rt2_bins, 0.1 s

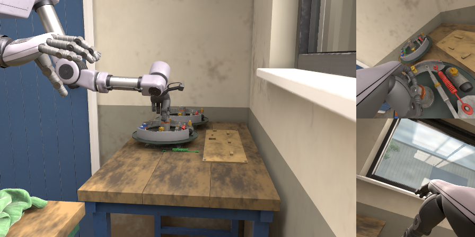R 381 -255 310, 70 26 -67, 71 -17 68, 96, tips 15 -12 123, 26 105 124, 5 106 125, -16 106 122, -40 102 103. L 474 351 89, -2 0 -100, 9 -100 0, 12, tips 16 -26 109, 22 -64 111, 5 -43 74, -11 -40 66, -27 -38 59. Base. Camera 670 -926 346, -11 98 -19, 99 11 0

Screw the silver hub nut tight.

0 128 128 128 128 128 128 0 128 128 128 128 128 128 128 128 128 128 128 128 128 128 128 128 129 128 128 128 88 255 128 124 126 127 133 126 128 128 127 128 127 126 128 128 126 128 128 128
